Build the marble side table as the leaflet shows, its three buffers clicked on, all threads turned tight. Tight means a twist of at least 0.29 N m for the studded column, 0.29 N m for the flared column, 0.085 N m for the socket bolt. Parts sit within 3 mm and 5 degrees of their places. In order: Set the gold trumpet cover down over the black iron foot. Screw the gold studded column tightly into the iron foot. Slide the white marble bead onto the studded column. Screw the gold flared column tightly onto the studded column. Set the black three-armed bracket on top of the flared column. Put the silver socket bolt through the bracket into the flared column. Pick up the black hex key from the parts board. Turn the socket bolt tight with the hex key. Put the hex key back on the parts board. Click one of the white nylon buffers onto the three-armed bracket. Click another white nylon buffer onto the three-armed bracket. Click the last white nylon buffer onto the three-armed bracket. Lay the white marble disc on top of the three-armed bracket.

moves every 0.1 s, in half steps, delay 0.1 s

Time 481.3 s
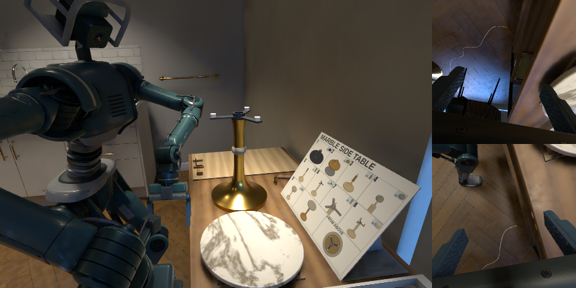C521 R471602325497591542600500506100e407522313 L461620398503591458600500506100e471548493

B491472559
L500500500 B490469565
R500500500 B490467570
B490465573
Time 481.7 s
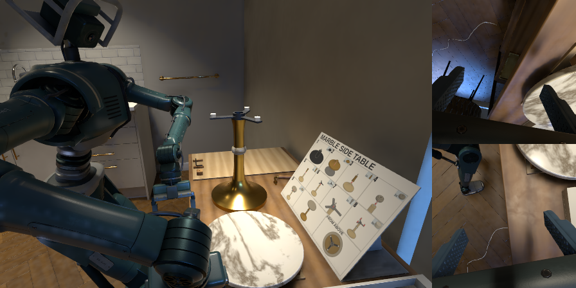C521 R489602330489591541597500524100e431522305 L466620400511591459597500525100e457548494

R500500500 B489463575
B488462578
B489462578
B489463578
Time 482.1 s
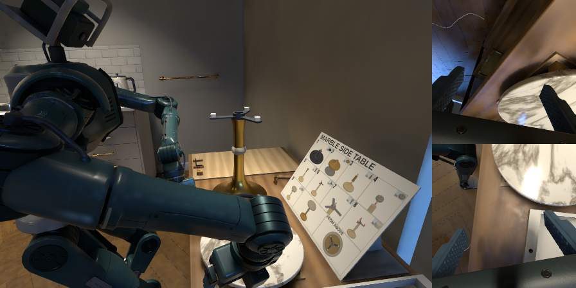C521 R511602340480591537588500547100e460522302 L472620402520591463588500547100e440548492

B489463577
B489463576
B490465572
B490468568
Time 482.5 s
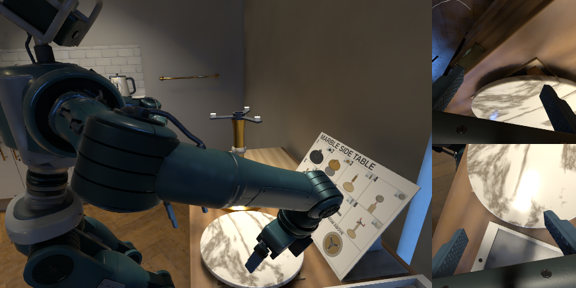C521 R530602355472591532575500566100e488522306 L477620406528591469575500566100e426548486

B491470564
B491472557
B492476550
B493479544
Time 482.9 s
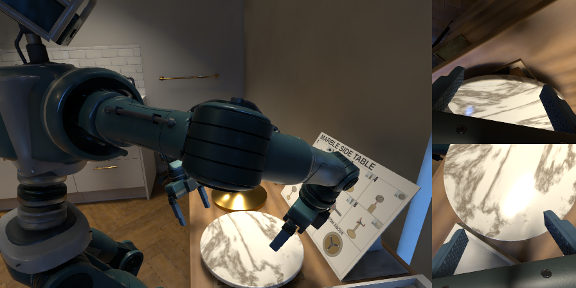C521 R542602370466591526561500579100e509522314 L480620411534591475561500579100e415548479

B494483536
B495487528
B497491519
B499495511
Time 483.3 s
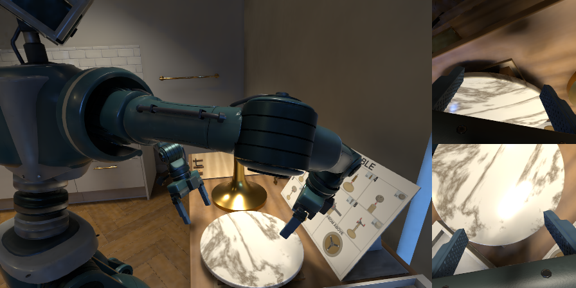C521 R547602379464591522553500585100e519522319 L481620413536591478552500585100e410548475

hold
hold
hold
hold
